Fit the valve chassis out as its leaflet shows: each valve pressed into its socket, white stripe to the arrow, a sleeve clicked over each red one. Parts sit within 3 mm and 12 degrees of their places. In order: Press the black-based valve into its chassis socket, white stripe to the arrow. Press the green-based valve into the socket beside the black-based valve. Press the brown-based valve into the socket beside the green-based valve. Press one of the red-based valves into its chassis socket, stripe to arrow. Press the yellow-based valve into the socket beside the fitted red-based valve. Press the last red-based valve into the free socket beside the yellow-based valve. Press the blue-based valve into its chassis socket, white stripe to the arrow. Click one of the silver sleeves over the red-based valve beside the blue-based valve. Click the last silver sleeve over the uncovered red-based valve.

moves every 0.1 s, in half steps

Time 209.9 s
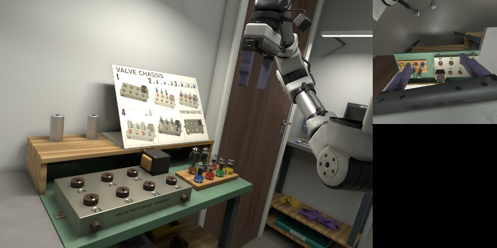C512 R541502392500600500440500420110e590488454

hold
B501502500
B504507500
B508514500
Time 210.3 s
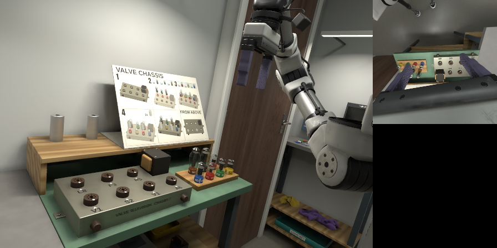C512 R539502391500600500440500420110e589488453

B513521500
B517528500
B520533500
B521537500
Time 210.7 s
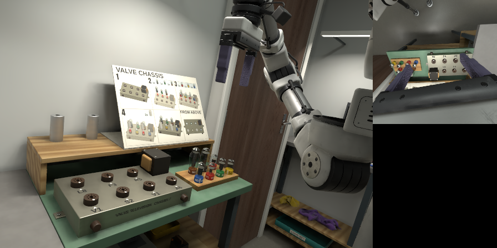C512 R526502386500600500440500420110e577488448

B523539500
B524541500
B524541501
B523539501
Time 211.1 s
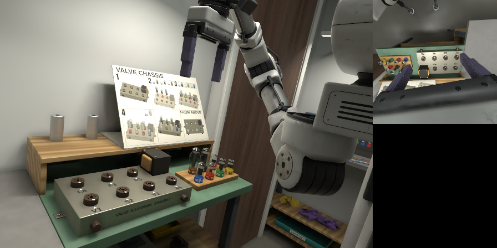C512 R507502378500600500440500420110e558488441

B521536500
B519532500
B516527500
B513521500
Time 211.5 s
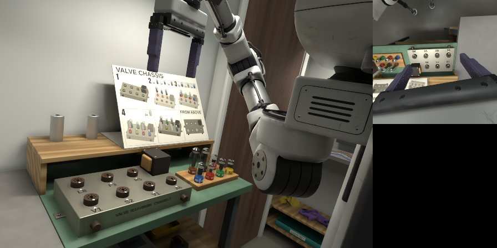C512 R494502373500600500440501420110e543488435

B509515500
B504508500
hold
hold
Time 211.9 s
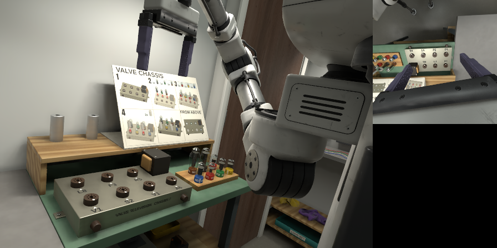C512 R489502371501600500440501420110e539488433

hold
hold
hold
hold
R501502502500500500460
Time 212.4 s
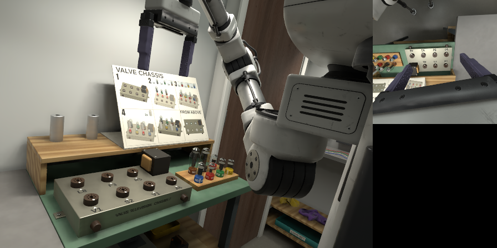C512 R490502371500600500440500420110e539488433

R505508514500504500460
R512518529500512500460
R522532556500520502460e557534528
R531546579500528502461e583546532
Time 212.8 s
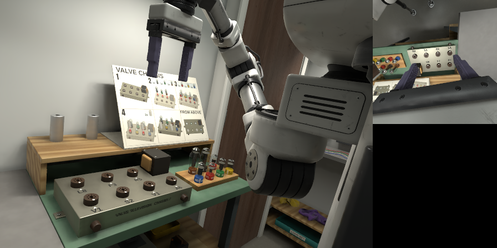C512 R492506378500600500434500425074e545492436

R536552591500532500500e598552529
R538554593500532498500e614540514
R538556593500532500500e634518490
R538556593500534500500e633510476
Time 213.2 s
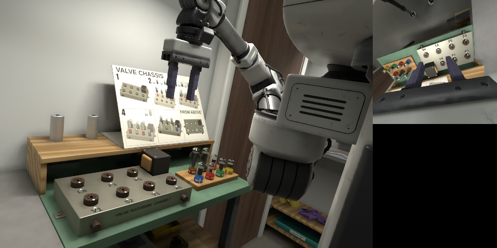C512 R500518397500600500418500443050e569500439

R540554594500534500500e621508465
R537554595500534500500e602516466
R537554595502534500500e589510461
R538554593502534500500e574514466
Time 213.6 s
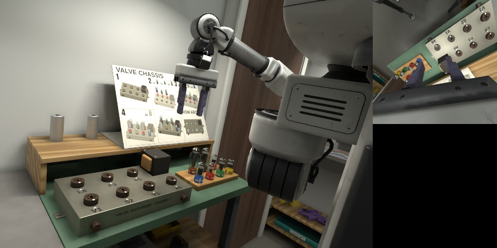C512 R508530417500600499406499465050e592503431

R538554593502532499500e556526478
R538556593500532498500e545530484
R535556595500534500500e544506471
R535554595502534500500e539500472
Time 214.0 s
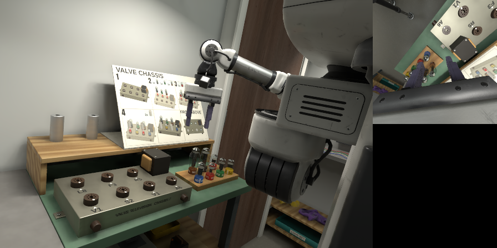C512 R515540434500600499401500486050e603507426

R538552593502534500500e528512484
R538554593502532500500
R535556595502532500500
R535556595502534500500
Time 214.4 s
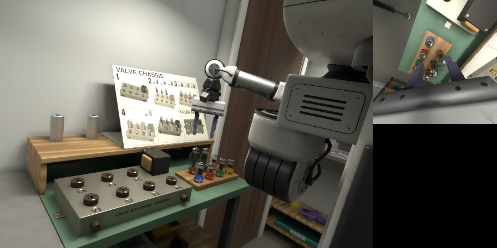C512 R525553456499600499401500513050e608512424

R536554593500534498500
R533550586500530498500
R524538565502522500500
R515524542502516500500
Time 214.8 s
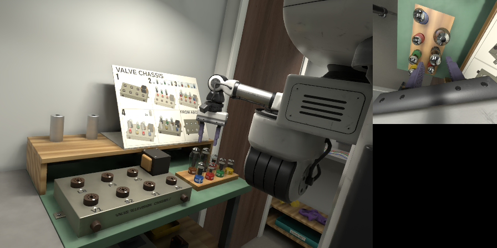C512 R532564474500600499406500534050e608517426

R505510522
hold
hold
hold
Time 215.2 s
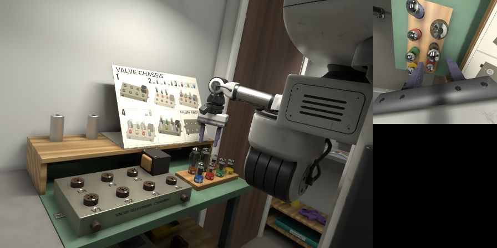C512 R533565476500600500407500537050e607518427

hold
R499510494
R500524490
R500550492
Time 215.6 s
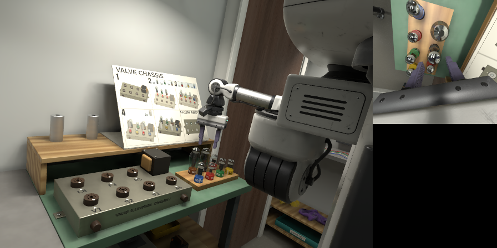C512 R533567475500600500407500537050e608519426

R501572496
R500576498
R500566500
R500550500
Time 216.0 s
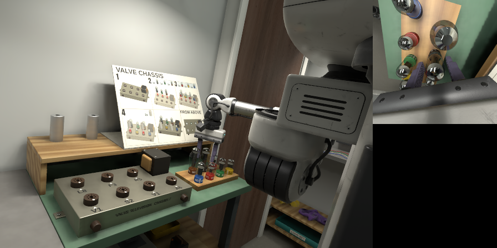C512 R533582475500600500407500537050e609526427

R500534500
R500516500
hold
R500500500
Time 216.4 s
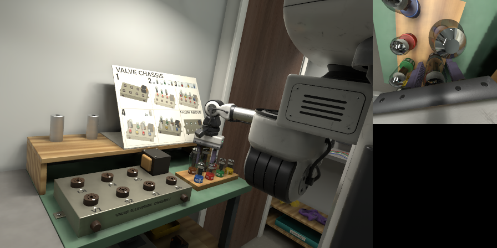C512 R533587475500600500407500537050e610528427

R500500500502500500460
R500500500500500500460
R500500500500500500460
R500500500
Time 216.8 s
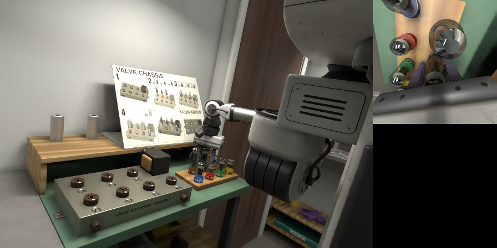C512 R533587475500600500407500537043e610528427

R502500500500500500460
R500500500500500500490
R500500500500500500490
R500500500500500500490
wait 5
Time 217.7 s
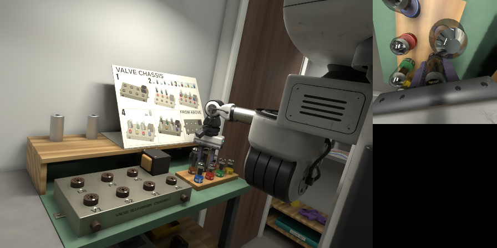C512 R533587475500600500407500537036e610528427

R500484500
R500462500500500498500
R500432500
R499406498
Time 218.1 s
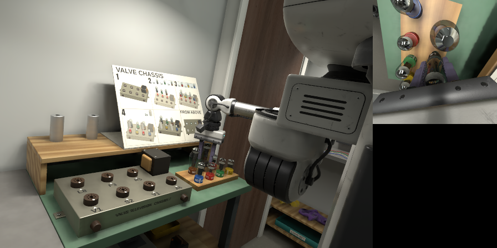C512 R533581475500600500407500537036e609524427

R500392492500502500500
R501392480500506500500
R502402457500512500500
R499416434498516500500
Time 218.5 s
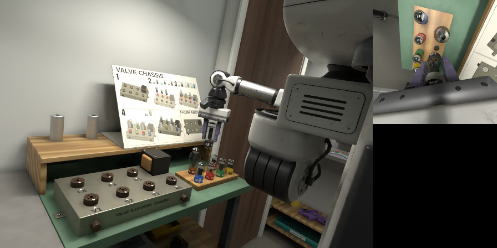C512 R533559472501600501408500540036e609513423

R489436413498520501500
R476456402500524502500
R460474400500526500500e499456477
R445488401498528500500e484472500
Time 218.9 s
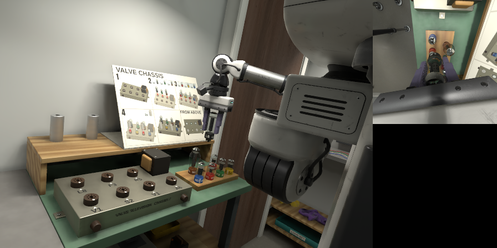C512 R528546451500600501417500556036e611503417

R431498408498528501500e468488523
R424502414498528501500e454500540
R418504421498528501500e438494547
R411504426500526502500e424496552
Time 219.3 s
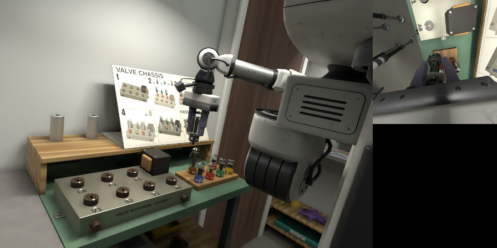C512 R515546434501600500429500570036e601501424

R407506433500526500500e409498557
R404510436500528500500e396506558
R401510442500528502500e389512554
R400512446500528502500e385508543
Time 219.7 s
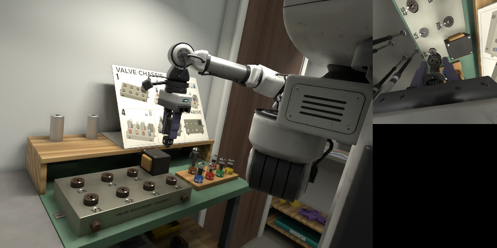C512 R493548419501600501446500584036e580502436

R399514450500528502500e381508534
R398516452500528502500e379508525
R397518455500528502500e382504513
R397518457500528502500e379514507
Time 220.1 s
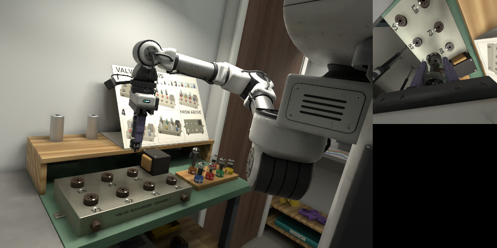C512 R471551409501600500464500593036e554503442

R397520459500526500500e381518499
R396522461500526500500e388504486
R399520466500526502500
R408518470501524502500
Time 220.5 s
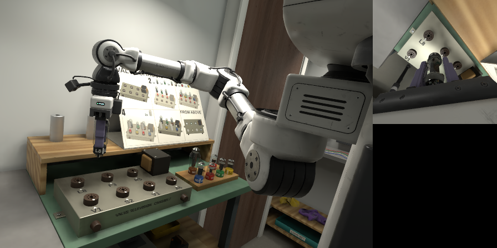C512 R452555401501600500481500598036e530504440

R439518482501516502500
R467518492500508502500
R488510499500504502500
hold
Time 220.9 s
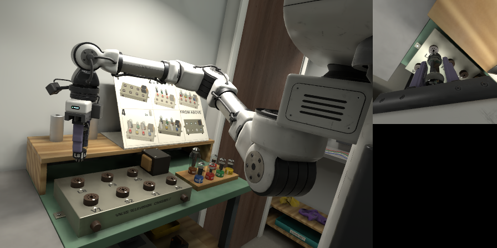C512 R440559398500600500491500600036e521505437

hold
hold
hold
R503532497
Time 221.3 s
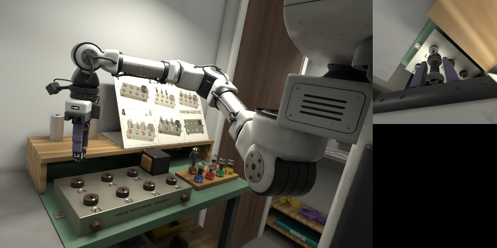C512 R440559398500600500491500600036e521505437

R506562493500498500500
R504562493
R503544497
R502532500
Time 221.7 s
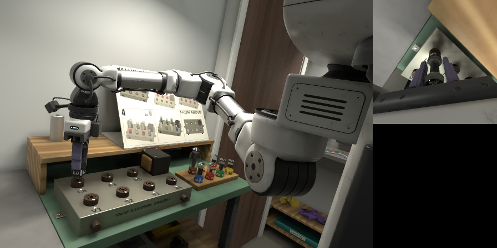C512 R441570397500600500490500600036e521509439

R500530500
R500530500
R500528500
R500526500
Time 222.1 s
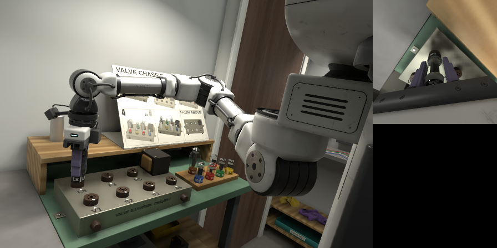C512 R441575397500600500490500600036e520511439

R500532500
hold
hold
R500514500
R500498500
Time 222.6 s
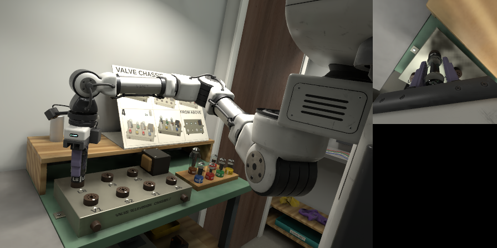C512 R441575397501600500490500600036e520511439

R500494500
hold
hold
R500494500500500500514
hold
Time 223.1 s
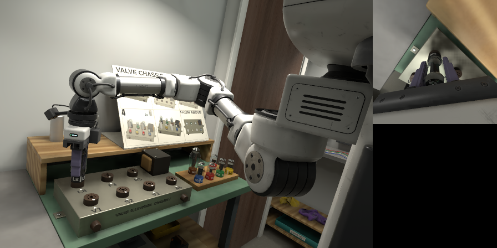C512 R441575397501600500490500600036e520511439

hold
R502496500
hold
hold
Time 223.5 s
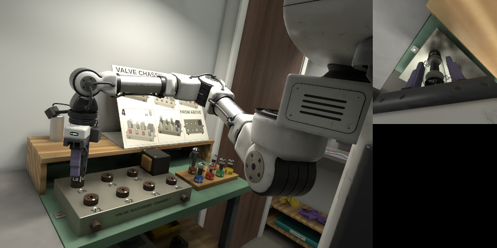C512 R441574397500600500490500600050e520511439

R500492500
R500474500
R500446500
R502418500
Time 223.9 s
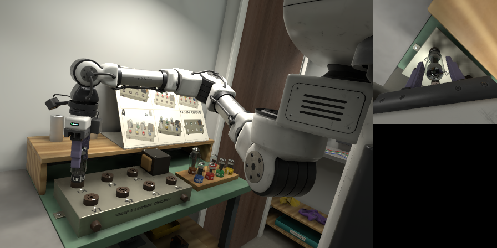C512 R441566397500600500490500600050e521508438

R513408505
R530420513500502500500e527492506
R555444527498506500493e548514522
R581472541498508500500e580512527
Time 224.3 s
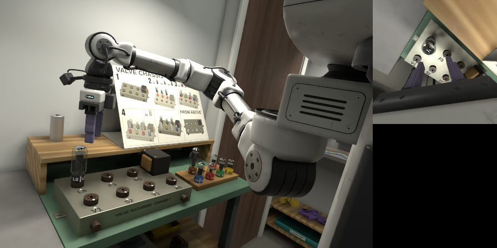C512 R449551401500600500493500600050e527505439

R597492549500508498500e603508526
R603504551500508498500
R601510552500508500500
R600512556500508500500
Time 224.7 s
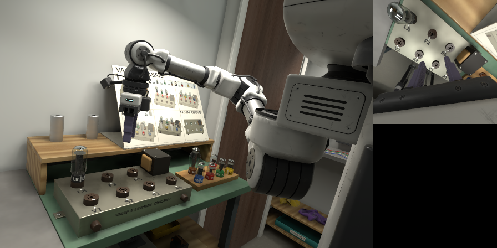C512 R471552411500600500499500600043e551508444

R601512559500510498500
R599512558500510498500
R597512560500508500500
R598512562500508500500e617506466
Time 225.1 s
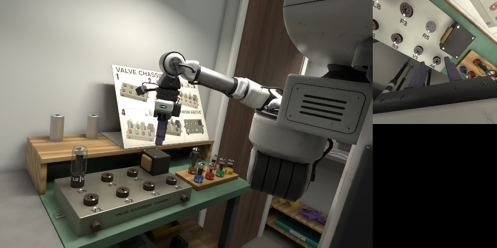C512 R489554422500600500505500600043e576513442

R598512564500508498500e613498457
R596510566500510498500
R593512567500510498500e593508452
R593512569500508498500e587494442
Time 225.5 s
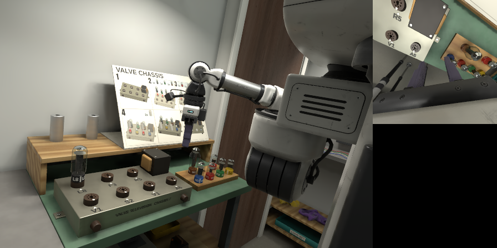C512 R512557438500600500512500599043e598515432

R593510569500508500500e574502446
R590510570500508500500e565514451
R590512572500510500500e553494449
R588512572500510498500e546488451
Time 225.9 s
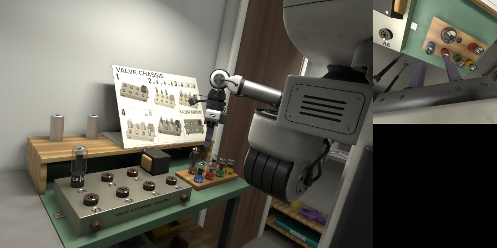C512 R531559453500600499519501598043e613515421

R586512573502508499500
R584516573500508500500
R570520562500508500500
R546522542
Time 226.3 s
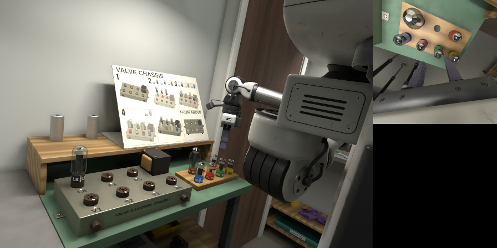C512 R548563466500600499524501597043e620518414

R522518522502502499500
hold
hold
R500500500
hold
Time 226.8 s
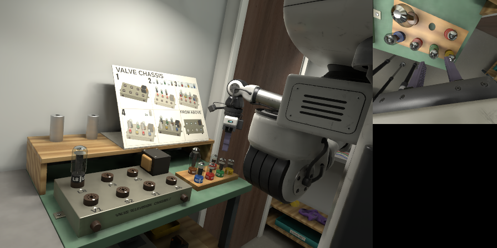C512 R549564468500600500525500597043e620519414

R498506500
R499518498
R499538496
R499564496
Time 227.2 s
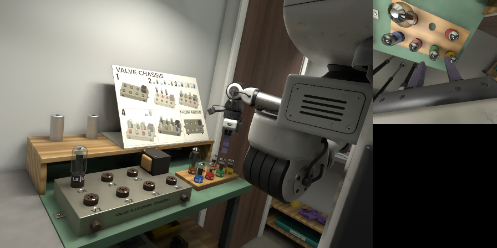C512 R549567468500600500525500597043e621521414

R499576496
R500572498
R500558500
R500542500
